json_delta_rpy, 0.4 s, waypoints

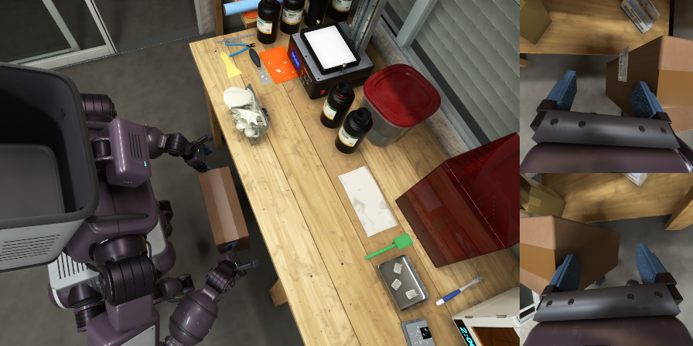R 476 -214 640, 52 41 -75, 19 -91 -37, 87. L 489 188 649, 58 -23 -78, -19 -97 15, 87. Camera 415 -428 1898, 18 36 -91, 93 -36 5

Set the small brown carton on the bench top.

{"right": {"position": {"x": -1.6, "y": 17.1, "z": 44.0}, "rotation": {"roll": 1.1, "pitch": -0.2, "yaw": 1.0}, "grip": 1.00}, "left": {"position": {"x": -2.5, "y": -16.3, "z": 44.7}, "rotation": {"roll": -2.4, "pitch": -0.3, "yaw": -1.5}, "grip": 1.00}}
